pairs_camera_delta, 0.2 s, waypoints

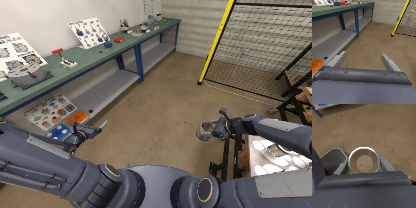R 297 143 610, -44 27 86, 64 -57 51, 86. L -371 107 657, 16 -44 88, 98 18 -9, 110. Base. Head 5 48. Camera 952, 0 -67 -75

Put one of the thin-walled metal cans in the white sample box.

R: position x=+1 y=-2 z=-3 rotation rx=+0.1 ry=-0.1 rz=+0.1 grip=-7 | L: position x=+0 y=+0 z=+0 rotation rx=+0.1 ry=+0.0 rz=+0.0 | base forward=+47 left=+9 turn_left=-3.0
